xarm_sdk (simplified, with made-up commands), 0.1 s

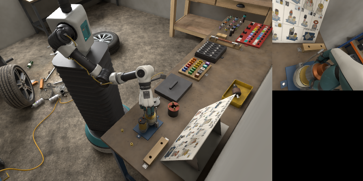R 537 -338 143, -1 1 -100, 31 -95 -1, 41, tips 16 18 124, 23 73 125, 7 74 125, -10 42 56, -22 42 51. Base. Camera 684 -927 970, -23 64 -73, 97 24 -10
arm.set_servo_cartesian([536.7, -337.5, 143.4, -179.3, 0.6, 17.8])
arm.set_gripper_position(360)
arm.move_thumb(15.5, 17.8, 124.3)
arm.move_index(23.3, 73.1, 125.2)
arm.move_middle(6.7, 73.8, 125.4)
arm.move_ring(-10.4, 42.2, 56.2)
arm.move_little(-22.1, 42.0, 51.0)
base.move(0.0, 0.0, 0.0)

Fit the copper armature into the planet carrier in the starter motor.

arm.set_servo_cartesian([536.4, -337.6, 138.0, -179.4, 0.6, 17.8])
arm.set_gripper_position(228)
arm.move_thumb(18.3, 56.7, 111.1)
arm.move_index(21.0, 52.5, 119.2)
arm.move_middle(5.9, 53.1, 117.9)
arm.move_ring(-10.2, 42.0, 56.5)
arm.move_little(-21.5, 41.6, 51.2)
